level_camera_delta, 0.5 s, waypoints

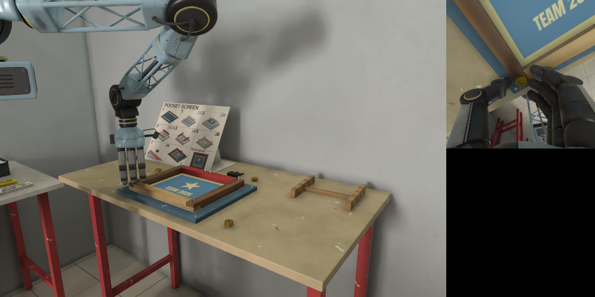R -326 366 1083, 1 100 -3, 28 -3 -96, 31, tips 0 -29 176, 30 26 178, 0 26 178, -30 26 178. Camera 433, -1 25 97, 100 2 0

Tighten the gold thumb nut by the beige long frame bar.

R499500498499389501499t500500500i500500500m500500500r500500499
